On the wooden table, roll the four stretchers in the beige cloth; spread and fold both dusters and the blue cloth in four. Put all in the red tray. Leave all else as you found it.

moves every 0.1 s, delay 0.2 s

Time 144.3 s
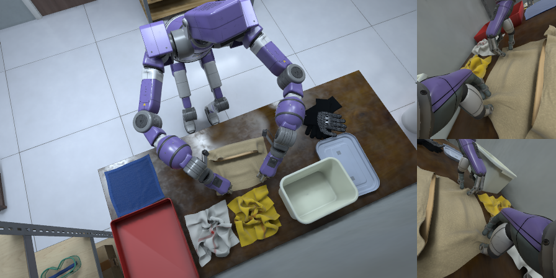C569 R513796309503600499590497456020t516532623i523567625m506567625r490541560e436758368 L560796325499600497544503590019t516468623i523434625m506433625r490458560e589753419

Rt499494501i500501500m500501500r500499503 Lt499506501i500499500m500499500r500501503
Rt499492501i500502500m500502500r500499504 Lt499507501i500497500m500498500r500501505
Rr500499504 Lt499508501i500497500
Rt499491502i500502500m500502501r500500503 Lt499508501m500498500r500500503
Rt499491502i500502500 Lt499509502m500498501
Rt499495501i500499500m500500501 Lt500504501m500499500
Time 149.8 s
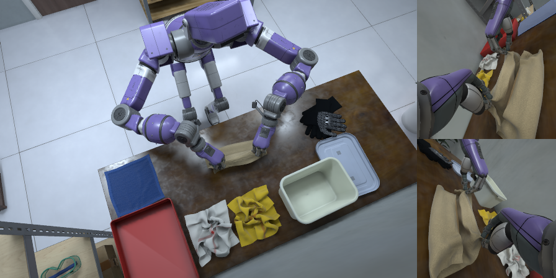C569 R506777331510596473589479459000t516543622i523558625m506558624r489543556e412756374 L552777347509596474545520587000t517457622i524443625m506445624r490457556e604748438

R494503517495499499500 L494504518495500498500
R494505517495500499500 L494504517495500499500
R495505516495500498500 L494505516495500499500
R495505515495500498500 L495506514496500498500
R495506513496500499500 L495506513496500498500
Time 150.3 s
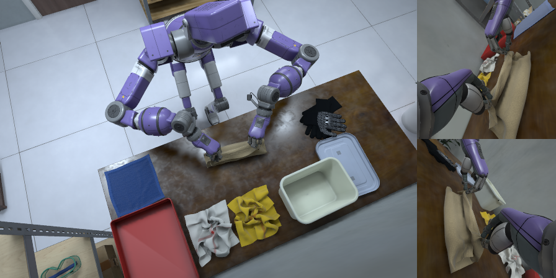C569 R504779339512593465588474462000t516543622i523558625m506558624r489543556e405758379 L549779355512593465545526585000t517457622i524443625m506445624r490457556e607751445

R496508513496500499500 L496508513496500498500
R496509512496500498500 L496509512496500499500
R496511512496500498500 L496511512496500499500
R496510510496500499500 L497510510496500498500
R497511509496500499500 L497510509496500498500
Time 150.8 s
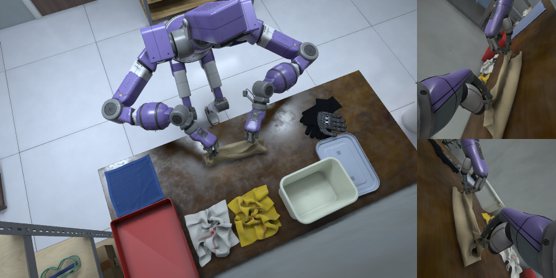C569 R501783345515589458587468464000t516543622i523558625m506558624r489543556e400761384 L547783361514590458546531583000t517457622i524443625m506445624r490457556e608755450

R498510507496500499500 L497510508496500499500
R498510507496500499500 L498510507496500499500
R497509506496500499500 L498509506496500499500
R498507505497500499500 L498507504497500499500
R499505503498500499500 L498506503498500499500
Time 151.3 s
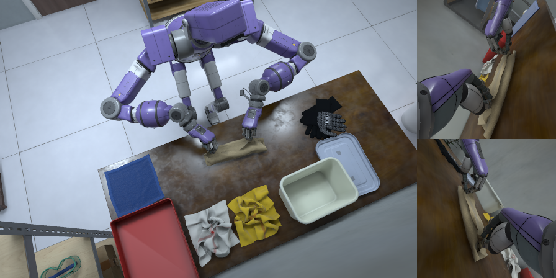C569 R500788349517586451587464466000t516543622i523558625m506558624r489543556e396765388 L546788365517586452547536581000t517457622i524443625m506445624r490457556e608760455

R500503501
hold
hold
hold
hold
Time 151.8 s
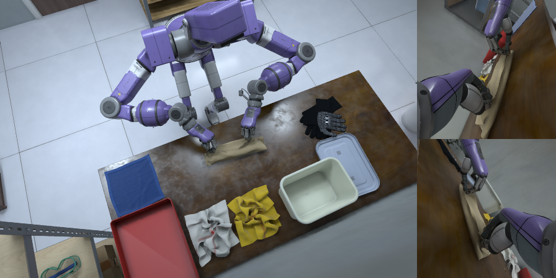C569 R500789350518585450586462467000t516543622i523558625m506558624r489543556e396766389 L545789366517585450547537580000t517457622i524443625m506445624r490457556e608761455

R500501501499500500500 L500501501499500500500
R499503503 L500503503
R499504504499500499500 L499504504498500499500
R499504503499500499500e497499502 L499504504
R499504503498500500500 L499504503498500499500e501500502
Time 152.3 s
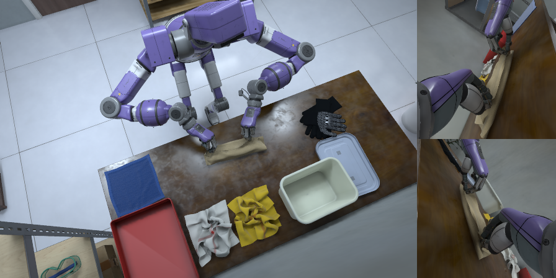C569 R500790351518584448586461467000t516543622i523558625m506558624r489543556e395767390 L545790367518584448547539579000t517457622i524443625m506445624r490457556e608762457

R499504503 L499503503
L500502502
hold
hold
hold
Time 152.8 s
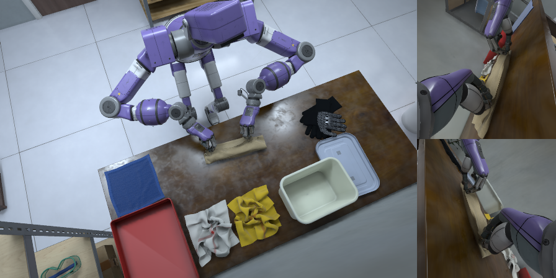C569 R499791352518583447586461468000t516543622i523558624m506558624r489543556e395767391 L545791368519583447548539579000t517457622i524443625m506445624r490457556e608762457

hold
Ri499495499 Lt500494498m500503499
Rt500499500i500499500m500499500r501499504 Lt499500500i499502499m500499500r500501503
Rt499492502i500503501m501504501r501499505 Lt499509502i500496500m500494501r500502507
Rt499488502i500505500m501506501r501496507 Lt498512502i500494500m500492501r500501507
Ri500505500r500498507 Lt499512502r500501506
Rt500494501 Lt499506501r500501504
hold
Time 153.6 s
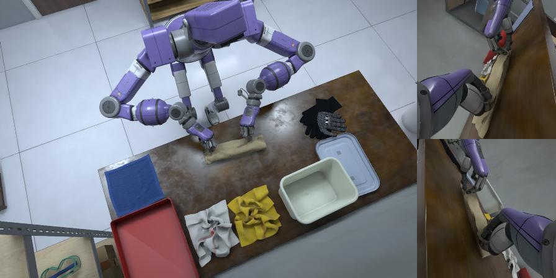C569 R499791352518583447586461468015t515532624i523562625m507563625r490539563e395767391 L545791368519583447548539579015t515467624i524438625m506438625r490459563e608762457

Rr500501501
hold
hold
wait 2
R499500503501500500500t500499500i500501500m500501500 L499500502501500501500t500501500i500499501
R498499505503499501500t500498500i500503500m500502500 L498499505503501501500t500502500i500498501m500498501
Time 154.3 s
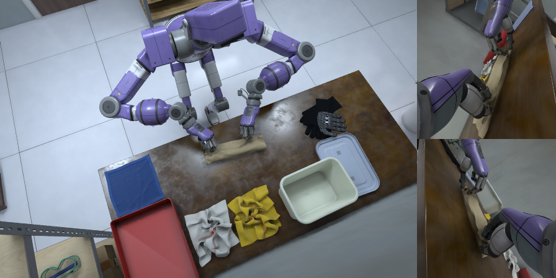C569 R499791352518583447586461468018t515530624i523563625m507563625r490540566e395767391 L545791368519583447548539579018t515470625i524437625m506437625r490460566e608762457

R496498507505499502500 L498498508505501501500i500498500m500498500
R495497508506499503500t500498500i500503500m500502500 L499497509507502501500t500502500i500498500m500498500
R495496507507499503500 L499496509507502502500t501502500m500498500
R495495506507499503500t500497500i500502500m500503500 L500495508507501502500i500498500m500498500
R494493504509499503500t500496500i500503500m500504500 L501494507509500503500t500504500i500496500m500496500
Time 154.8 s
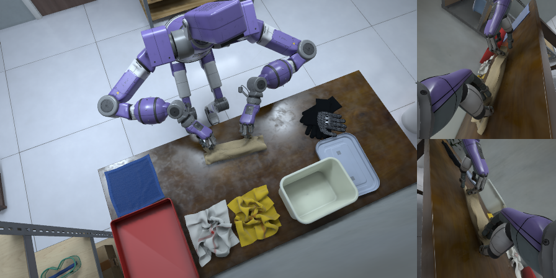C569 R497790355516588455588467466024t515528624i523567625m507566625r490540566e393763390 L544790372515588455549533581023t515472625i524434626m506434625r490460566e610759458

R493491503511500504500t500497500m500503500 L503491506511500504500t500502500i500498500m500498500
R493488501512501504500t500495500i500505500m500504500 L505489505512499504500t500505500i500495500m500495500
R492486500512502504500t500498500i500503500 L506486505512499504500t500502500i500498500m500498500
R490484499512502504500t500494500i500505500m500505500 L508483505512499504500t500506500i500494500m500494500
R489482499512501503500t501498500i500502500m500502500 L509482505512499505500t500502500i500499500m500499500
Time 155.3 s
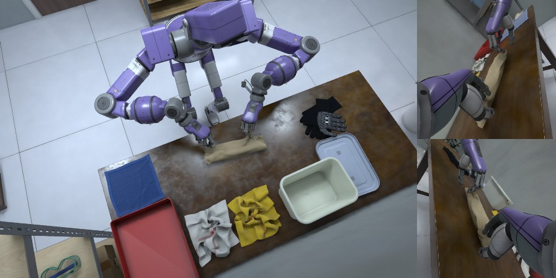C569 R493786357510596472590479461034t514522624i523572625m507571625r490540566e393757387 L546786376510595472546521586033t515477625i524429626m506429625r490460566e611752457

R491485499510501503500t501495500i500504500m500504500 L508485504510499504500t500505500i500495500m500495500
R494489498507501502500 L506489503507499503500
R498494499 L503494502
Rt500499500
L500500500
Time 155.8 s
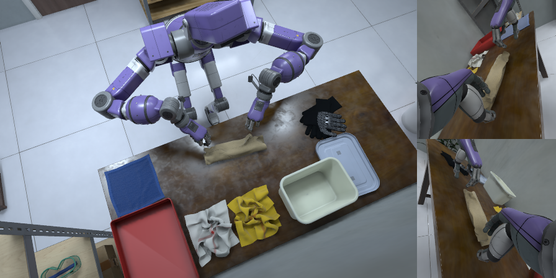C569 R489779357505599486589489457044t515517624i523576625m507576625r490540566e393752386 L549779378504599486544510589044t515482625i524423626m506423625r490460566e612747457

hold
L500500498500499500500t500499500i500501500m500501500
R498500498501501500500 L497500492500496500500
R497500496502502500500 L494500484500493501500t500497500i500504500m500503500
R495500494502503500500 L490501476499489502500t500496500i500502500m500501500e491504473
R495500493503504500500 L489501471498485503500t501492499i500504499m500503499r500500498e488504468
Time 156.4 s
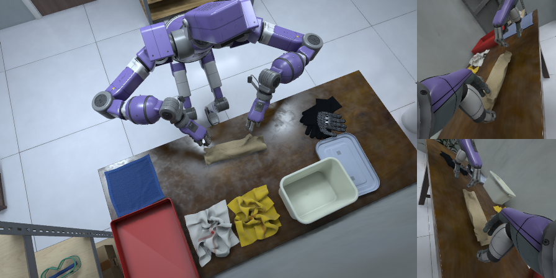C569 R489779357505599488589490455045t515517624i523577625m507576625r490540566e393752386 L548779375504599487539511591042t515481625i524425626m506425625r490460566e611748453

R494500492503504500500 L489501470498484503500t500497500i500503500m500504500r500500501
R495500493503504500500 L490502472499484503500t500497500i500503500m500502500r500501500
R496500494503504500500 L491502475498484502500t499500500i500501500r500500501
R497500495503504500500 L492502478498483502500t500496500i500505500m500505500
R497500496502504500500 L493503480498483503500t500496500i500505500m500505500
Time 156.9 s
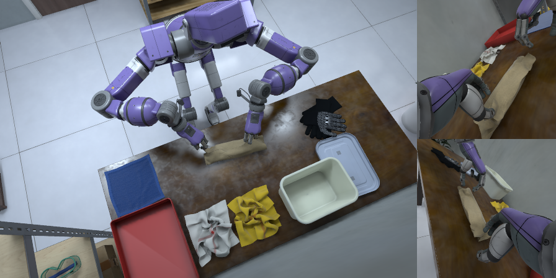C569 R486779353504600493585493448045t515517624i523577625m507576625r490540566e393751386 L542780359504599485509515599032t515475624i524429625m506428625r490460566e603750436

R497500496502504500500 L494503481498484503500t500496500i500505500m500505500
R498500497503504500500 L496504485498485502500t500496500i500504500m500505500
R500499498503504499500 L496504487499487502500t500497499m500502499
L497507489499492501500t500499500i500502500m500501500
R500500500500501500500 L498510491m500501500
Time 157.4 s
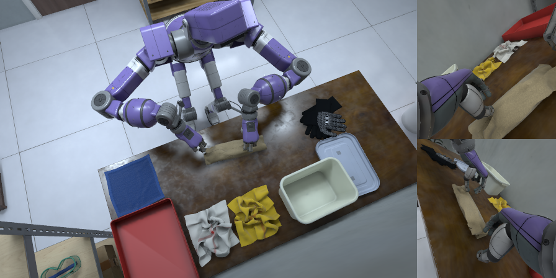C569 R485779352504600497581495442045t515517624i523577625m507576625r490540566e393751386 L540782351503599484482516597019t515469624i524436625m506436625r490460566e595754426

L500510495t500495499i500503499m500503500r500500499
L500507497500500500500t500501500i500501500m501500500r500500501
L500504499t500496499i500503499m500501499r500500499
Lt500501501i500500501m500501501r500500501
Lt500498500i500501500m500502500r500500499
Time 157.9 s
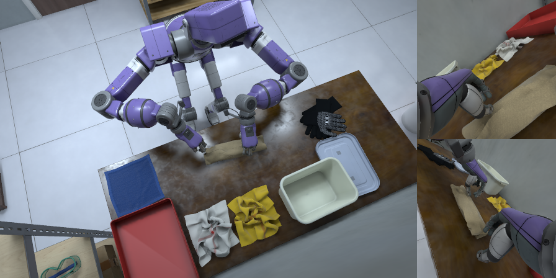C569 R485779352504600497581495442045t515517624i523577625m507576625r490540566e393751386 L539785348503599483481517597016t515468624i524439625m507437625r490460566e594756425

Lt501493498i499503499m500504499r500500498
Lt500501500i500499500m500501500r500500501
L500501500m500499501r500500501
L500503500
L500504500
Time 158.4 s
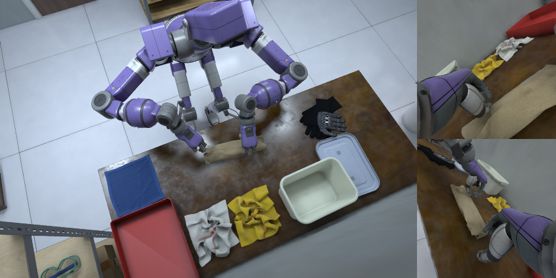C569 R485779352504600497581495442045t515517624i523577625m507576625r490540566e393751386 L539786348503599483481517597013t515466624i524439625m506439625r490460566e594756425

L500503499e500498500
L500503500
L500502500
L499504500
L500503500
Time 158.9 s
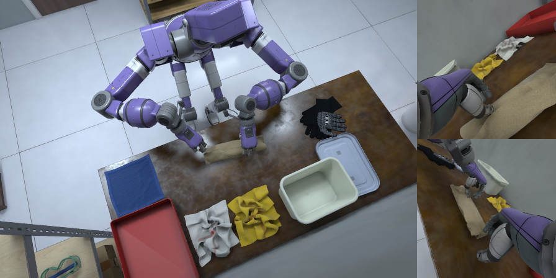C569 R485779352504600497581495442045t515517624i523577625m507576625r490540566e393751386 L539787348503599483481517597015t515468624i524438625m506438626r490460566e594756425

L500503500
L500500500
Lt500500501
hold
hold
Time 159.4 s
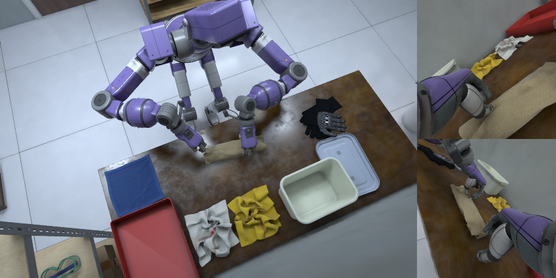C569 R485779352504600497581495442045t515517624i523577625m507576625r490540566e393751386 L539788348503599483481517597015t515468624i524438625m506438626r490460566e594757425

hold
Lt500501500
L500501501
L499501503
L499501504
L498500506t500502500
L497500508
L497500509
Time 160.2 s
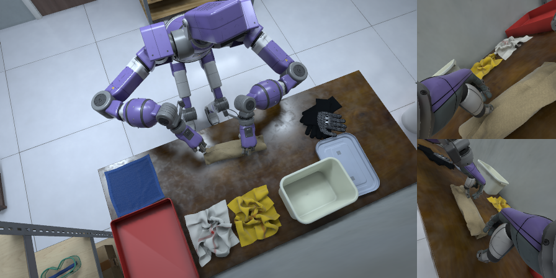C569 R485779352504600497581495442045t515517624i523577625m507576625r490540566e393751386 L539788349503599483481517597014t515467624i524438625m506438626r490460566e594757425

L498501508
L497501508
L497500508t500502501
L497500509
L497500509
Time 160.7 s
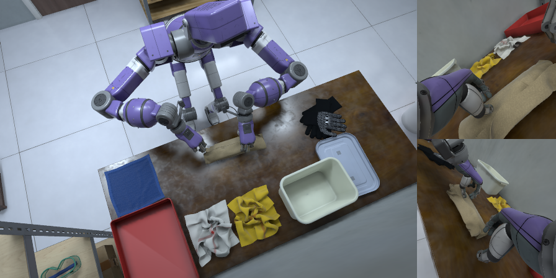C569 R485779352504600497581495442045t515517624i523577625m507576625r490540566e393751386 L537788354503599483481517597014t515467624i524438625m506438626r490460566e594758426

L497501508
L497501508t500503500
L497501509t500503500
L497501509
L497501508
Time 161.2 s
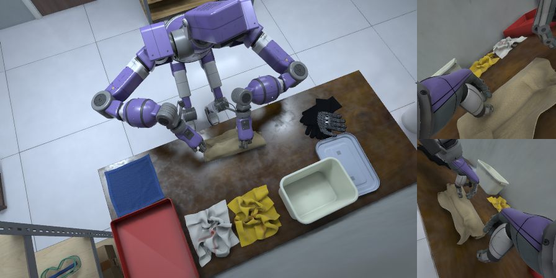C569 R485779352504600497581495442045t515517624i523577625m507576625r490540566e393751386 L536788359503599483481517597015t515469624i524438625m506438626r490460566e595758427

L497500508
L497500508t500499500
L497501508t500498500e501498501
L497501508
L498501508
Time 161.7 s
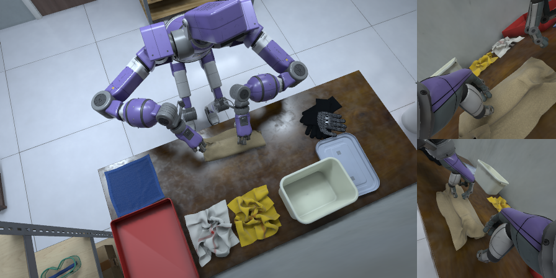C569 R485779352504600497581495442045t515517624i523577625m507576625r490540566e393751386 L534788363503599483481517597017t515470624i524438625m506438626r490460566e595759428

L498501508
L498502508
L497502508
L497503508
L497504508
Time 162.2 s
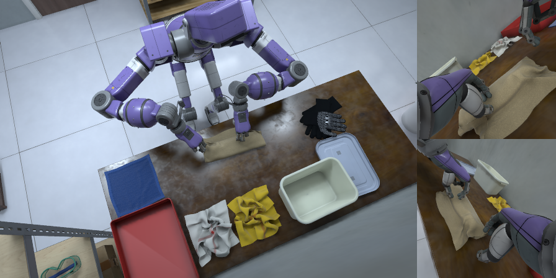C569 R485779352504600497581495442045t515517624i523577625m507576625r490540566e393751386 L533789367503599483481517597015t515468624i524438625m506438626r490460566e595760429

L497504507
L498503505
L499503504
hold
hold
